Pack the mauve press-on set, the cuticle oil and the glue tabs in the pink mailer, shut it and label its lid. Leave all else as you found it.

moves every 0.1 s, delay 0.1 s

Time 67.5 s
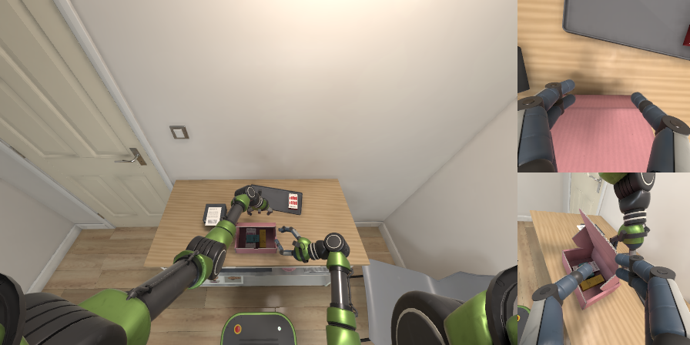C548 R522695332429536560543455578032t500475645i512524646m488524647e551659229 L502731378498598517599503490080t500549646i512451647m488451647e460643294

R486487504514485488500 L499503496
R486488504513485489500 L499500498500500500500
R488490504511487491500
R491491502509490493500
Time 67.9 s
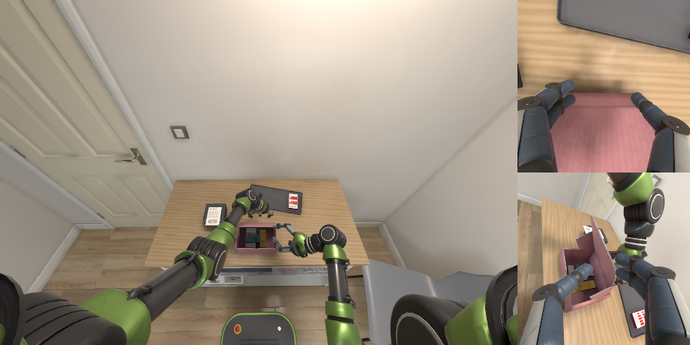C548 R518691334424537553523438576032t500475645i512524646m488524647e553659232 L502732378498598518599503490080t500549646i512451647m488451647e461643294

R494494501506494495500
hold
hold
hold
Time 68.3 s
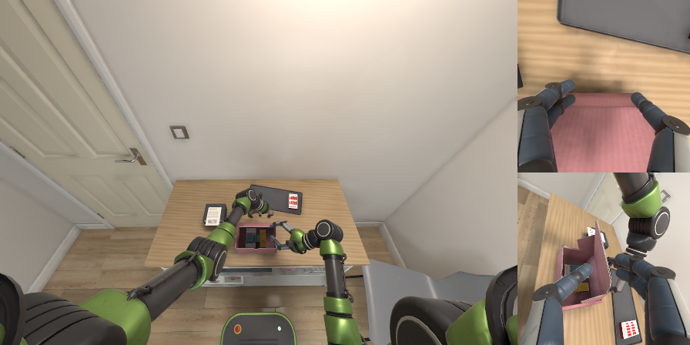C548 R516690335422538550514433573032t500475645i512524646m488524647e553660233 L502732378498598518599503490080t500549646i512451647m488451647e461643294

R499500500m500499500 L499500499
R495502506498502500500t500504500i500496500m500495500 L499504496500501500500
R491505513496504500500 L499508493
R489512517t500504500i500496500m500495500 L499511490500502500500
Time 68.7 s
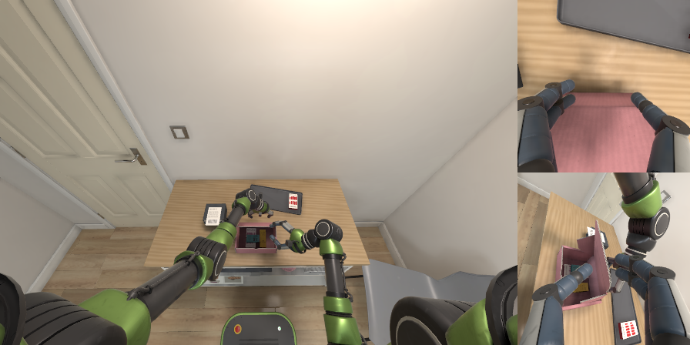C548 R515690336423539551514433573028t500477645i512522646m488522647e554660235 L502733377498598517599503490080t500549646i512451647m488451647e461643294

R491519517t500504500i500495500m500495500 L499511490500502500500
R492523517499501500500t500504500m500495500 L499508492
R494523515t500504500i500495500m500495500 L499504495
R495517511t500504500i500495500m500494500 L499501497
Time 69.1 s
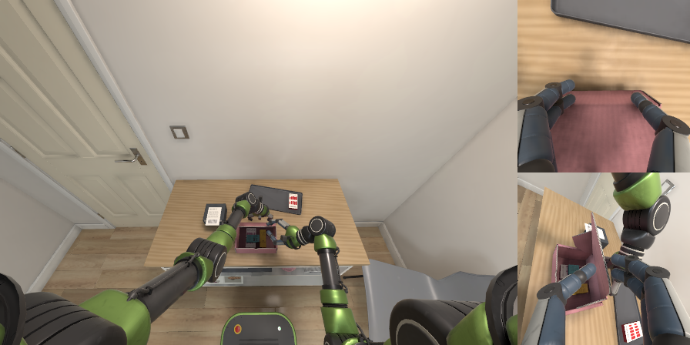C548 R512696342424540551516435575018t500482645i512517646m488516647e554660241 L502737375499598517599503488080t500549646i512451647m488451647e461644293

Rt500504500i500495500m500494500
Rt500504500i500495500m500494500
Rt500504500i500495500m500494499
R500500499t500504500i500495500m500500499
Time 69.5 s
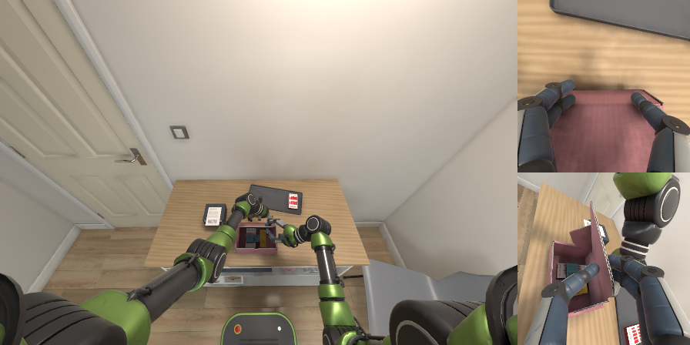C548 R511700344424540551517435575007t500487645i512512647m488510647e554660242 L502737374499598517599503488080t500549646i512451647m488451647e460644292

Rt500504500i500495500
Rt500504500i500495500
Rt500504500i500500499
R499502497502498500500t500504498i500495498m500497499 L500499499
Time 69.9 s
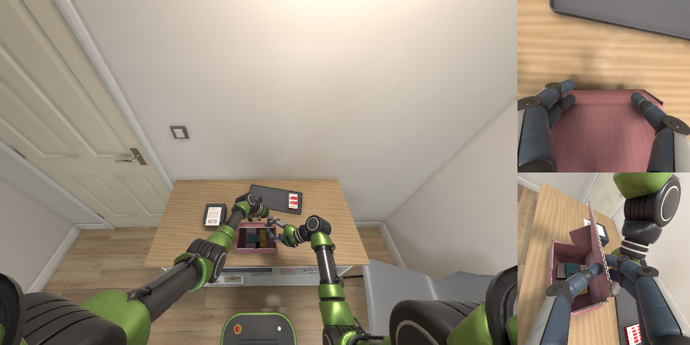C548 R511700344424540551517436575002t500491645i512508647m488511646e554660242 L502737374499598517599503488080t500549646i512451647m488451647e460644292

R499503494505495499500t500515492i500486493m500488495
R500505492508492498500t500524485i500477488m500480490
R501506492511489496500t500526483i500474486m500479489
R501507492514486496500t500525484
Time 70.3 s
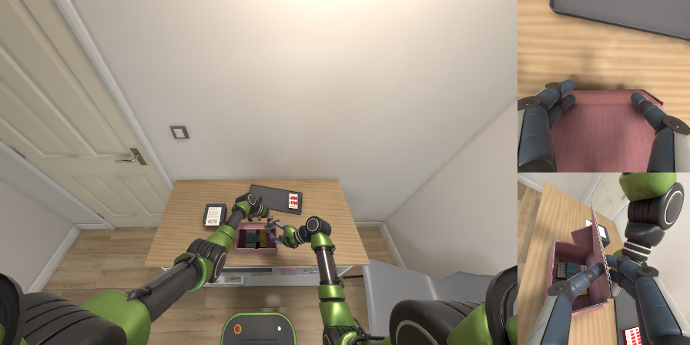C548 R511701343422538549511431572000t500494644i512508646m488508645e554660242 L502737374499598517599503488080t500549646i512451647m488451647e461644292

R501508493516484496500
R500509493517485496500
R500509494519486496500i500473485m500482491
R500509494521488496500
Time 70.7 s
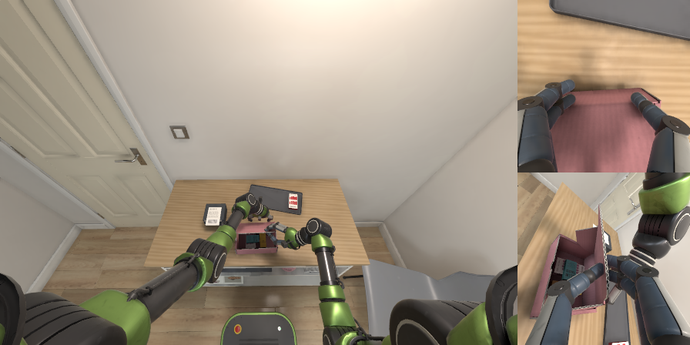C548 R511704341416533542497419559000t500494644i512509647m488506644e554660241 L502737374499598517599503488080t500548646i512451647m488451647e460644293

R500510495523490496500
R499511496523493496500 Lt500501500
R499512496524495496500i500471484m500484493
R499513498525497496500 Lt500502499
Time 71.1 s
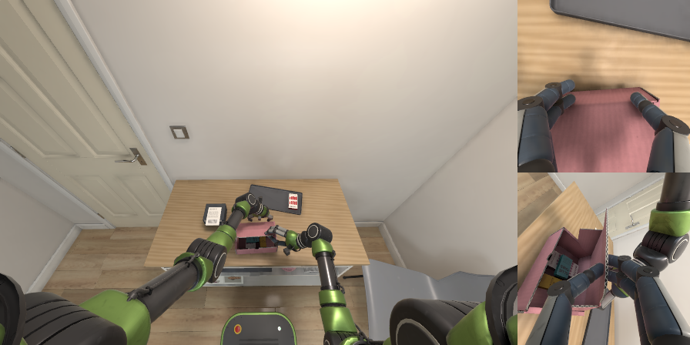C548 R512707339412527540488407536000t500494644i512510647m488505644e554660237 L502737375499598518599503488079t500548646i512451647m488451647e460644293

R499513499525498496500
R499513500525499496500 Lt500503499
R499513501525500496500
R499513501525501496500 Lt500503500
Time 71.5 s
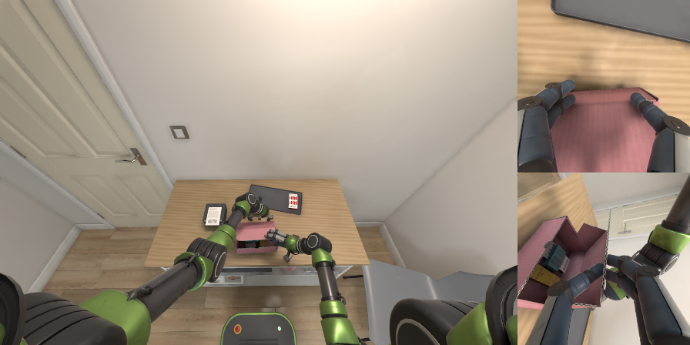C548 R512710338412518544484402509000t500494644i512510647m488506644e554659232 L502737375499598518599503489079t500548645i512451647m488451647e460643294

R498512502525503496500
R498512502524504497500 Lt500504500
R498512503524506497500
R498512503523508497500
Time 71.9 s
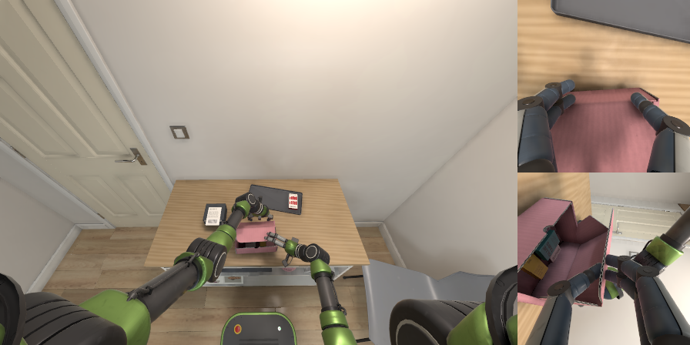C548 R511714339413508550481404481000t500494644i512509647m488506644e554659228 L502737375499598518599503489080t500548645i512451647m488451647e460644293

R498511503522511497500
R499510504520512498500 Lt500503500
R500509504517512498500
R500508504514510499500 L500501497500501500500
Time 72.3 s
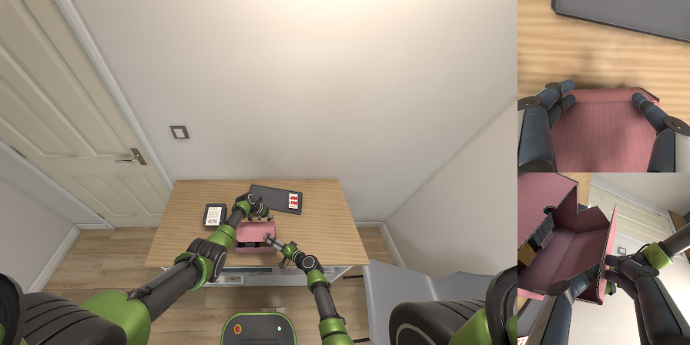C548 R511717340419496559476411460000t500493644i512509646m488506645e555659227 L502737375499598518599503489082t500550645i512451647m488451647e461644293

R501507503510509499500
R501505502506507499500
Lt500500501
Lt500497501i500502500m500502500
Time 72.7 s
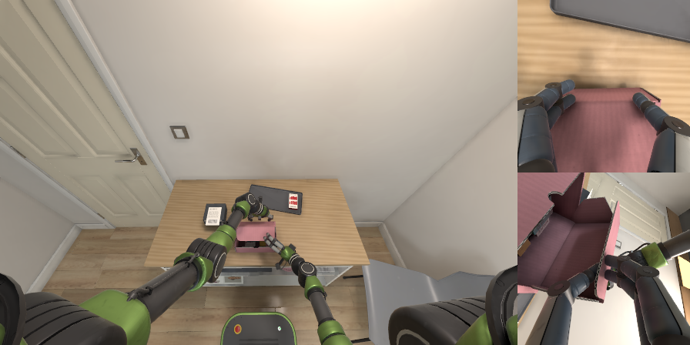C548 R511719341424489565471417453000t500493644i512508646m488506645e556659227 L502737375499598518599503488083t500551645i512451647m488451647e461644293

R501501501 Lt500492500i500505500m500505500
Lt500488500i500508500m500508500
R502501501500501500500 Lt500487499i500508500m500509500
Lt500494500i500503500m500504500
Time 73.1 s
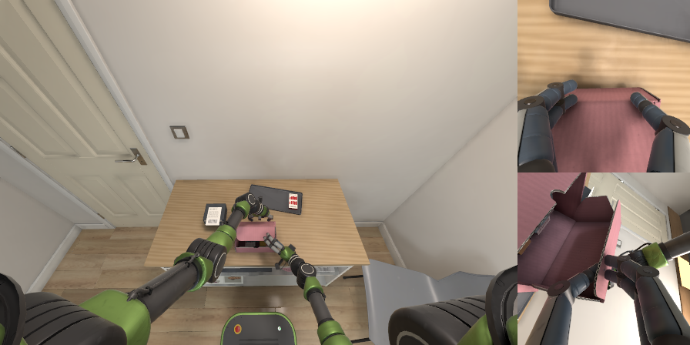C548 R511719341425489565471417452000t500493645i512508646m488506645e556659228 L502737375499598518599503488067t500542646i512458647m488457647e461644293

R501500500 L499500498t500501500i500499500m500499500
Lt500504500i500496500
R501499500499500500500t500514493i500486494m500491497 Lt500505500i500496500m500497500
R501498500496499500500t500501500i500499500m500500501 Lt500505500i500496500m500496500
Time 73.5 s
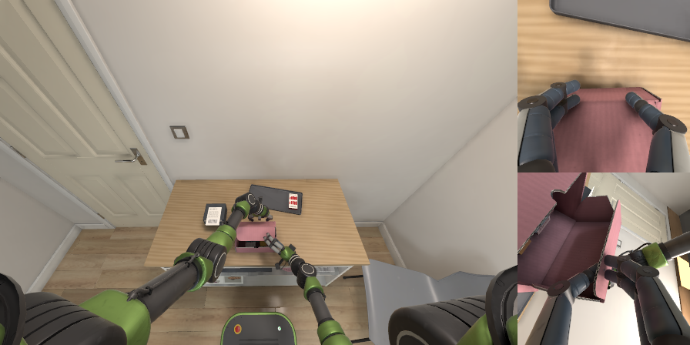C548 R511719341424489565471417452000t500492645i512508646m488506645e556659228 L502737375499598518599503488067t500541645i512457647m488458647e461644293

R501496499494498500500t500499500i500501500m500502500 Lt500505500
R500496499493497501500t500498499i500503500m500503500 Lt500505500i500498500m500497500
R500495499492496501500t500497499i500503499m500503499
R500496499492496501500t500492500i500507500m500508500 Li500499500
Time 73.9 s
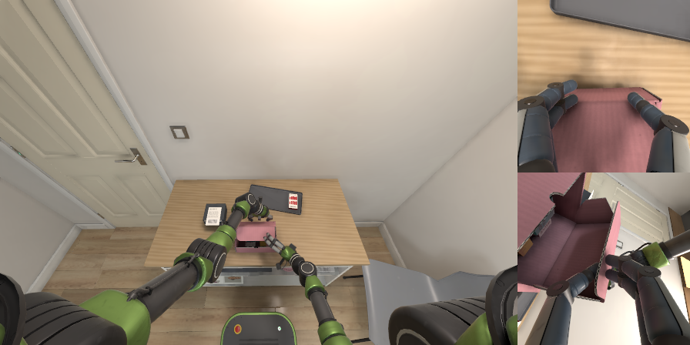C548 R511718341422493562473414457004t500490645i512512646m488510645e555659226 L502737375499598518599503488073t500544645i512454647m488454647e460644293

R500496498492496500500t500484501i500516500m500518501 Li500499500
R500496498492496500500i500517500m500520501 Lt500503500m500499500
R500496498492496500500t500491500i500514499m500511501
R500496498492496501500t500495500m500502500
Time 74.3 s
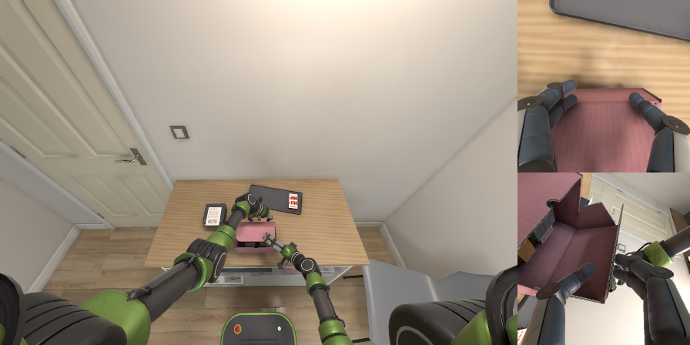C548 R511717340420498559475411463035t500476646i512528647m488527646e555659226 L502737374499598518599503488075t500546645i512454647m488454647e460644293

R501496498493496501500t500497500m500498500
R501495497493496501500t500503500i500498500
R501495497492496501500t500511497i500491499m500494498 Li500499500
R500495496492496501500t500517495i500485498m500489497
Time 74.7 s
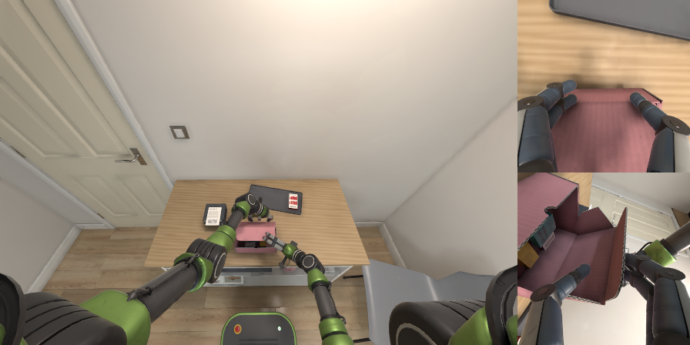C548 R512716339417502556478407470038t500475645i512533646m488526646e554659226 L502737374499598518599503488077t500547645i512453647m488453647e460644292

R500495496491496501500t500515494i500486497m500489497
R500495495490496501500t500490503i500498501m500504502
R501495495490497501500i500502502 Lt500501500
R501495494489497501500i500504502
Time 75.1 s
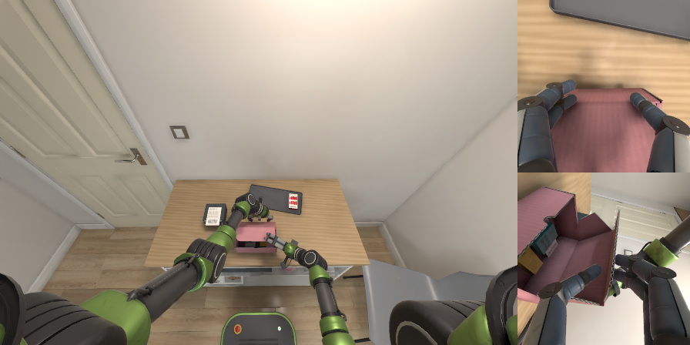C548 R512714338414507551480404481029t500478645i512525646m488523646e554659227 L502737374499598518599503488077t500547645i512453647m488453647e460644293

R501495493489497501500t500495501
R502494492489498501500
R502494491489498501500
R503493489488499501500
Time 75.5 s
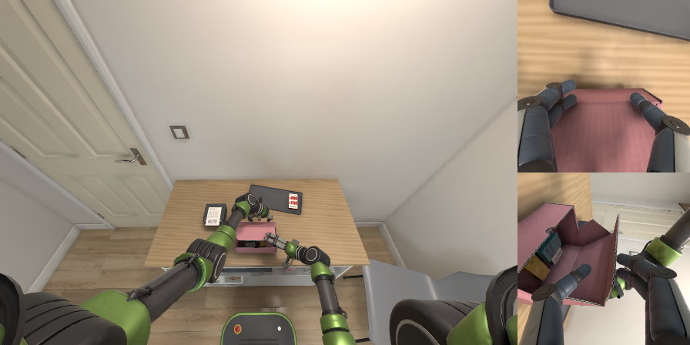C548 R512713336413512548482402491036t500473646i512526647m488525647e553659226 L502737374499598518599503488077t500547645i512453647m488453647e460644292

R503490485486499502500
R504487480483499502500
R503484479480501502500
R500482483480504502500
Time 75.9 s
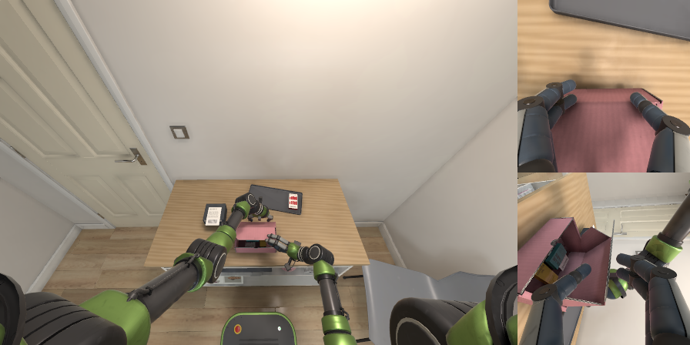C548 R513710331412518545484402508036t500473646i512526647m488525647e553658224 L502737374499598518599503488077t500547645i512453647m488453647e460644292

R495480491480507501500
R489479500482510500500
R486478507483513499500
R484478512483514498500
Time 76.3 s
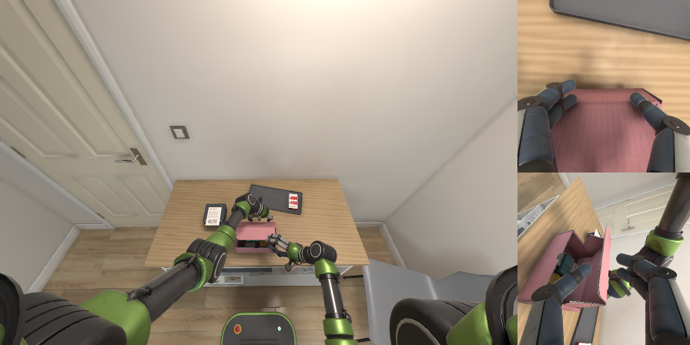C548 R512704329416528547486406531036t500473646i512526647m488525647e554658223 L502737374499598518599503488077t500548645i512453647m488453647e460644293

R484479514483514498500
R484480516483514498500
R484482519483514498500
R485484520483515498500
